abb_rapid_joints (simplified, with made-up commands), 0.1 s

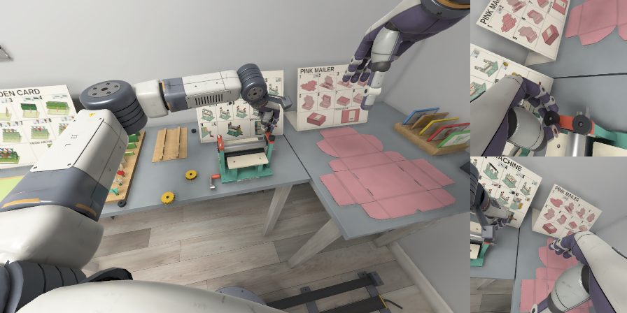R joints 123 42 -80 109 -90 98 -113, 480 -137 405, 0 0 -100, 100 0 0, 96, tips 15 -12 123, 21 106 124, 4 106 125, -13 107 122, -28 104 102. L joints 94 24 -90 85 72 -61 37, 644 15 165, 0 0 -100, -88 48 0, 13, tips 15 -33 123, 25 -61 125, 5 -62 124, -10 -40 62, -21 -40 56. Torso joints 627. Base. Camera 128 18 539, 67 16 -72, 23 -97 0
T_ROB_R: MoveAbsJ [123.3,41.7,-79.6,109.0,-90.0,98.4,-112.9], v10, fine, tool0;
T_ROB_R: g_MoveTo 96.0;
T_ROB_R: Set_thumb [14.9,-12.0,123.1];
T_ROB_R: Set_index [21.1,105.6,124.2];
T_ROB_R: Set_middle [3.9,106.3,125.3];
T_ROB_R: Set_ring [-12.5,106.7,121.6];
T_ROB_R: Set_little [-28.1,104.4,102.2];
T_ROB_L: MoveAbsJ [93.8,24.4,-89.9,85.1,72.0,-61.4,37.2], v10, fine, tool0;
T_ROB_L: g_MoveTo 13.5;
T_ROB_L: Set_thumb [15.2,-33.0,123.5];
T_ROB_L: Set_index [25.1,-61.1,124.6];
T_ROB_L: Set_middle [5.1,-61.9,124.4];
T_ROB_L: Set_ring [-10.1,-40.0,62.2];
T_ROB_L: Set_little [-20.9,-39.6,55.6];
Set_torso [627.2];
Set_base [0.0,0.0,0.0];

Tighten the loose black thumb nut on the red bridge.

T_ROB_R: MoveAbsJ [123.3,41.8,-79.6,109.1,-90.0,98.4,-112.9], v10, fine, tool0;
T_ROB_L: MoveAbsJ [92.3,25.2,-87.8,83.0,78.2,-58.6,22.8], v100, fine, tool0;
T_ROB_L: g_MoveTo 0.0;
T_ROB_L: Set_thumb [19.9,-69.6,104.5];
T_ROB_L: Set_index [20.9,-43.1,117.1];
T_ROB_L: Set_middle [5.5,-43.0,115.4];
T_ROB_L: Set_ring [-10.1,-40.0,59.6];
T_ROB_L: Set_little [-20.9,-39.5,53.7];
